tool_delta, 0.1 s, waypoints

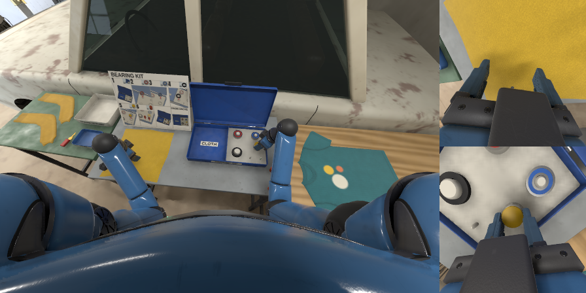R 208 669 394, -24 95 21, 65 0 76, 35. L -445 650 337, -20 93 31, 76 35 -55, 78. Base. Head 0 60. Camera 724, 0 87 50, 100 0 0

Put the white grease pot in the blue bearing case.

R500500501500500500514 L500500500498499500500 B500500501 E497500
